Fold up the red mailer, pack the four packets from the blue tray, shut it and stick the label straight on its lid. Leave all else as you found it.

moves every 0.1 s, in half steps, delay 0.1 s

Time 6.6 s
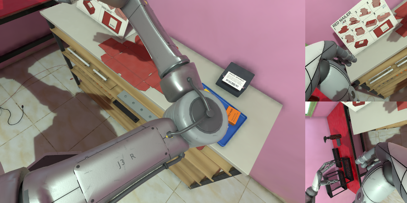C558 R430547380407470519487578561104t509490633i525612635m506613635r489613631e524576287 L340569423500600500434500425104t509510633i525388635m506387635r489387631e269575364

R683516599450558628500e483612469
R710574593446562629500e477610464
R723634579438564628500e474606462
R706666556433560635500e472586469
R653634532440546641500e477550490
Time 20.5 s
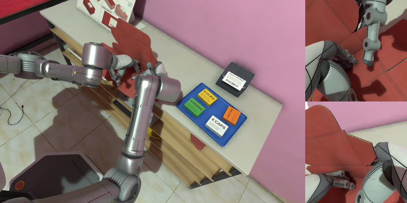C558 R497637379432558545559508580099t509494634i526608635m507610635r489610631e485646264 L482649379506600506433509426097t510505634i524391636m506393635r489391631e382635373

R484512483509498493500e492514471 L496520499507502495500
R489508492505498497500i499497501 L496520499505500495500
Ri499498501r499496501 L496518499503500496500
R496504499500500502500m500497501r499495501 L498516500
R498504500i499499501r500494501
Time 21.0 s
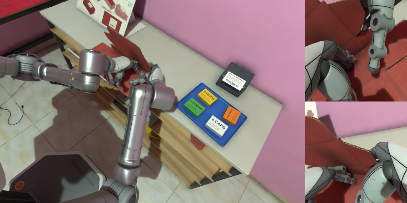C558 R495639376434558549559499581099t509494634i525607636m507611635r489613630e484649257 L482650379511599513433517427097t510505634i524391636m506393635r489391631e379637372

R505506507m500496500
R514508516m500496500r500493502
R521508521i500500499
R529508525i500502499
R540506516493500503500i500500499m500501500r500501500
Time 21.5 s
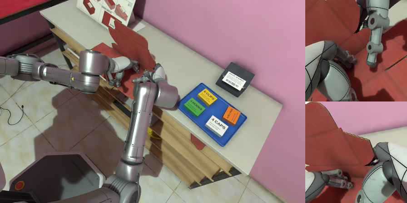C558 R499640380434557548559500581097t509494634i524607636m507607635r489606632e486648259 L482650379511599513433517427097t510505634i524391636m506393635r489391631e379637372

R548504501489500506500m500502500r500503499
R535502495491500507500i501500500r500504499
hold
R502500500
R500498500
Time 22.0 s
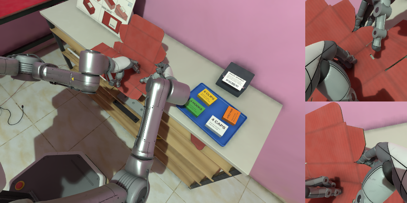C558 R506641381431557545558507581099t509494633i525609635m507608635r489609631e492643262 L482650379511599513433517427097t510505634i524391636m506393635r489391631e379637372

Ri500499500
hold
hold
R498500502
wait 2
R532492475 L498492500
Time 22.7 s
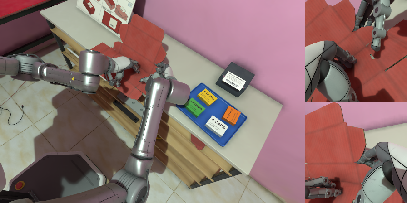C558 R507641381431557545559507581099t509494633i525609635m507608635r489609631e492643262 L482650379511599513433517427097t510505634i524391636m506393635r489391631e379637372

R564484449 L498470500
R572480442500498500500 L500460500m500499500
R558480454 L500462500500504500500t500501500
R536484475 L495478505502514500500
R518492491497500504500 L494490515506530503500e470478538
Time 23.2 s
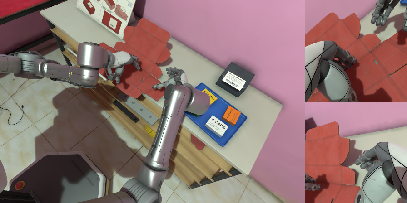C558 R521637370431557544558507581098t509494633i525608635m507608635r489609631e500640255 L482643379511599512431516429099t509506634i524391636m507391635r489391631e382635374

R508496501494506513500 L492498527509554505500e446462559
R505498507488514523500 L491500535511572506500e430448572
R498500510485518530500 L488500539511582506500
R494500513482520536500 L486498540511584506500
R491502517480524539500 L487496543511584508500
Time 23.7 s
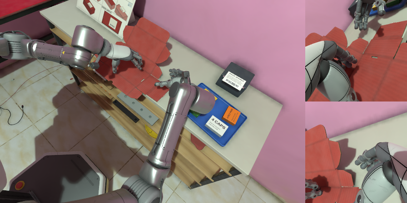C558 R523636371426549546562523575098t509494633i525608635m507608635r489609631e501638257 L481643386512598515405516473099t509507634i524391636m507391635r489391631e368624389

R489502519479526541500 L490498541511584508500
R488502514485522534500 L490496541509584505500
R490500511491514521500 L488496541509580505500e508408540
R493498505495506509500 L491494533508562503500e519436523
R498498500497502504500 L495496519504542503500
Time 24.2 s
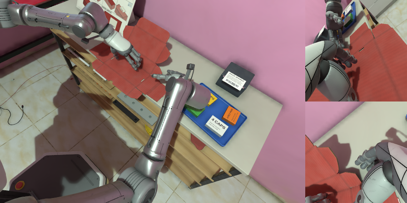C558 R520636376423532555563554556098t509494633i525608635m507608635r489609631e497639262 L478644398518597515416507554099t509507634i524391636m507391635r489391631e362598405

L497506510502522502500
L500518502
L498532500
L498536498
L498524498
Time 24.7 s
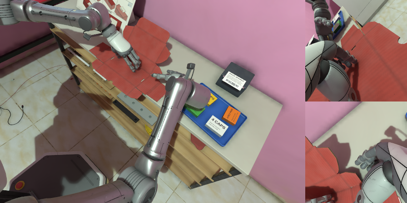C558 R520636376423531555562555556098t509494633i525608635m507608635r489609631e497639263 L478648400519597514425505566100t509508633i524391636m507391635r489391631e364595406

hold
Lt500497501i501498499
Lt501496501
Li501498498
Lt501496501i501497498
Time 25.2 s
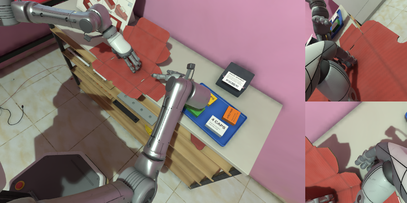C558 R520636376423531555562555556098t509494633i525608635m507608635r489609631e497639263 L478649400518597515425504566101t509509633i524391636m507391635r489391631e365596405

Re515492492 Lt501495501i501497497
Re543476468 Li502496497
R500498500e564460451 Lt501494501i502495496
R500498500e570448450 Li501499498
Re570440454 Li500501501
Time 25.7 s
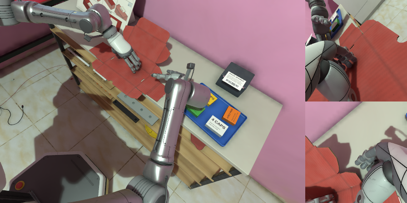C558 R520636376423532555562555556098t509494633i525608635m507608635r489609631e505635257 L478649400517597516424503565103t509508633i526387632m507391635r489391631e365596405

Re567434460 Lt501494502i499504503
Re562430467 Lt501493502i499504503
Re557426474 Li499505502
Re553420482
Re548418489 Li499505502
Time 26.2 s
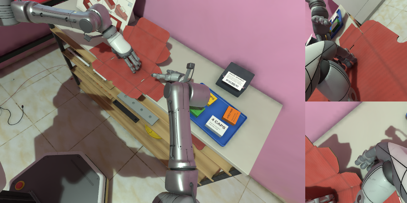C558 R520636376423531555562555556098t509494633i525608635m507608635r489609631e522617247 L478649400518597515425503566102t509508633i525388635m507391635r489391631e365596405

R489500506e530442503 L498516500t501492502i499505502
R473502518e507482517 Li499506502
R466502525e494506523 Lt501491502i499506501
R471502520
R471494502 Lt501490502
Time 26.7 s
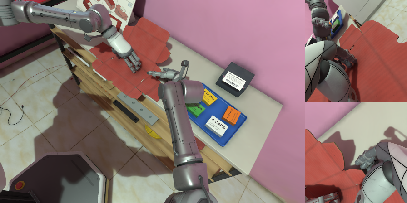C558 R515637380423531555562555556098t509494633i525608635m507608635r489609631e528606247 L478649400518597515425504566102t509509633i525390635m507391635r489391631e365596405

R467488481 Li499506501
R460482472 Lt502489502
R455480475 Lt502488502i499507501
R451482490
R448488510 Lt502487502
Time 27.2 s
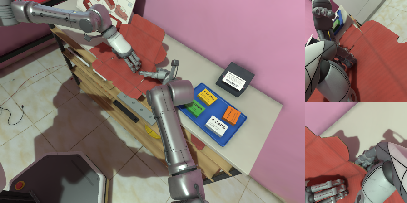C558 R506633375423532556563554555100t509494633i525610635m507609635r489609631e527609243 L478649400518597515425504566102t509509633i524390635m507391635r489391631e365596405

R454496525 Li500507502
R463502531i500497501 Lt502486502
R472508536i500496501 Li501507502
R486512538i500497501 Lt502486503
R497512530 Lt502485503i501508502
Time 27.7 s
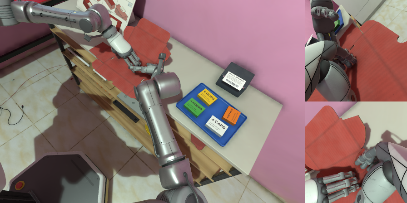C558 R496633382423532555563555556098t509494634i525607636m507609635r489609631e524613250 L478649400518597515425504565101t509508633i524390635m507391635r489391631e365596405

R502510516i500500501
R501506506i500502500
Rm500501500 Lt502485503
Lt502484503
Ri500504498
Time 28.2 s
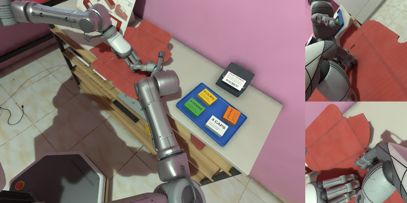C558 R496635385423531555562555556097t509494633i525606637m507608635r489609632e523614254 L478648400518597515424504565101t509508633i525391635m507391635r489391631e365596405

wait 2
R496486487
R491468468m499501500r499502499 Lt502484503i501508502
R502460450m500501500r500501500e521476455
R524464439502498498500 L498518498i501508501
R531470446513488484500m501500500r500499500
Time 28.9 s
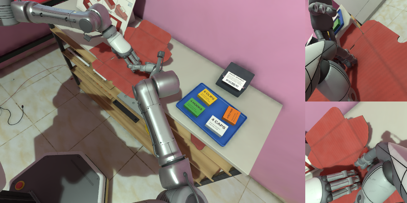C558 R496630379423532556563555555097t509494633i524606637m506609635r488610631e525612248 L478648400518597515424504565100t509507634i525391636m507391635r489391631e365596405

R522474461528474460500m500499500 Li501508501
R508478473539468445500
R499482478539468443500
R479496477530484450500 Li501508502
R460516474520512461500
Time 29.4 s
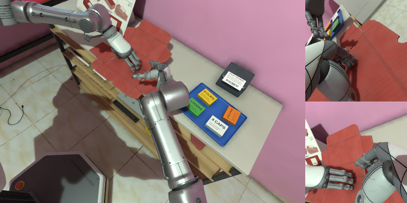C558 R500623368426546549561514578097t509494633i524606637m507609635r488609631e529606235 L478648400518597515424504565100t509508633i525391635m507391635r489391631e365596405

R443528473517532470500 Lt502483503
R435536476518546472500
R428544479521554471500
R429554485523556471500i501505498e269658505
R434564498523556471500e250622510
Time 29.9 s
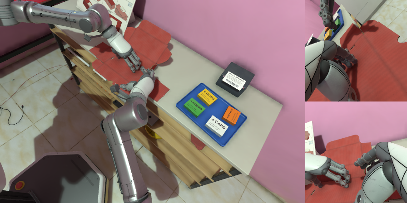C558 R488631362462556574580479557097t509494633i524606637m507608635r488609631e498644230 L478648400518597515424504565100t509507634i525392635m507391635r489391631e365596405

R439572513520548475500e280576513
R450574525517536480500e356536516
R472560534512522488500e448510524
R500532540507508495500e519498535 Lt502485502
R517504537e549492536
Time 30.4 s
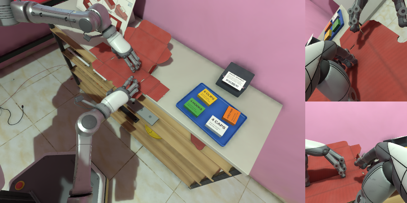C558 R476648367505546589587454519097t509494633i525606637m506608635r488609631e454661234 L478648400518597515424504565099t509507634i525392635m507391635r489391631e365596405

R516490525e546490527 Li500507502
R510478512500498502500e533492519
R503462505497496504500e524494514
R505454507495494505500e525492520 Li500506501
R510452514495492505500t501505502e532488527
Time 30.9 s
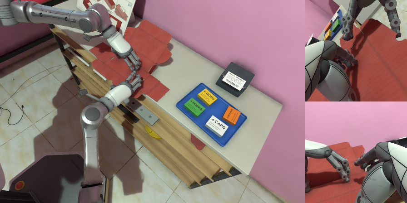C558 R479645372504546589587455520101t509490632i525606637m506608635r488609631e464659240 L478648400518597515424504565099t509507633i525392636m507391635r489391631e365596405

R515456522495492505500t501506502e540486532
R520462529495492505500t501508502e532486539 Li501506501
R525472534495494505500t501510503e526486540
R527480535495494505500t501511503e528484539 Li501505501
R526486530495494503500t502511503
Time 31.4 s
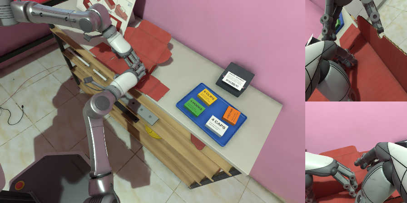C558 R483635379495550587587459529102t509489632i525606637m506608635r488609631e473656248 L478648400518597515424504565099t509507633i525392636m507391635r489391631e365596405

R521494523t502512503
R514498516498500502500t502512502 Lt502485503
Rt502512502 Li501505501
hold
R502502498502502500500
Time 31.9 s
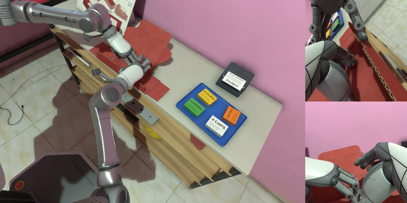C558 R486633384490552585586462533097t509493634i525606637m506608635r488609631e478653253 L478648400518597515424504565099t509507634i524392635m507391635r489391631e365596405

R494506487504504499500
R479512468505510497500 Li501504501
R474518456505510495500e455522461
R487522455t501505501 Lt502486502i502504501
R518526450498494502500t500502500
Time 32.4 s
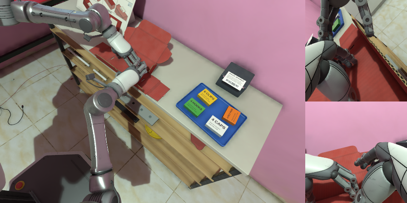C558 R483635378496550586587459528092t510499635i525606637m506608635r488609631e471656248 L478648400518597515424504565098t509506634i524392635m507391635r489391631e365596405

R558526436489484508500t500499500e583472418 Lt502487502
R564520441486482510500t500498500e596460426
R535508467491490505500t499494499
Rt499494499 Lt502487502
Lt502487502
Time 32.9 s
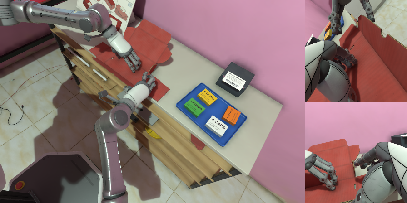C558 R492640365485555582585465539092t510498635i525606637m506608635r488609631e485651232 L478648400518597515424504565099t509507634i525392636m507391635r489391631e365596405

Li501503501
hold
R502502500 Lt502488502
hold
R502502498
Li501502501
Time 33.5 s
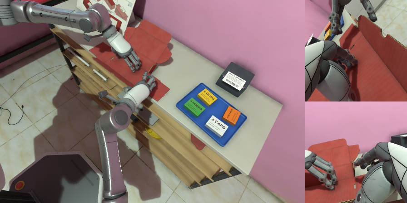C558 R492640365485556582585465539097t509493634i525606637m506608635r488609631e485651232 L478648400518597515424504565098t509506634i525392636m507391635r489391631e365596405

hold
hold
R537506481500468490500
R572510467499440480500 Li502501500
R576506465499444482500
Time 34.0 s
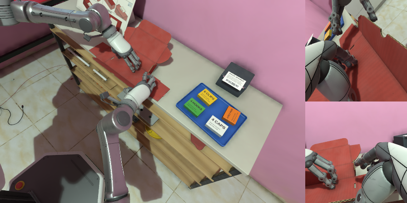C558 R494641364480557580580463546097t509493634i525606637m506608635r488609631e491648228 L478648400518597515424504565098t509506634i525392636m507391635r489391631e365596405

R551502482498460488500 Li501501499
R517500509499478494500
R491500529 Li501500499
R484498536
R493490535
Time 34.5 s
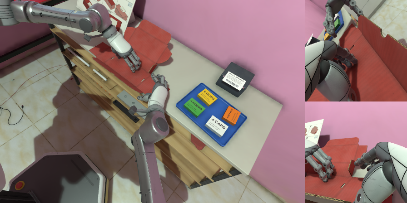C558 R503642362462560570558456569097t509493634i525606637m506608635r488609631e511630223 L478648400518597515424504565099t509506634i525392635m507391635r489391631e365596405

R505476533 Li501500501
R513464536
R506466541e528472545
R493476543
R479486541t500503501
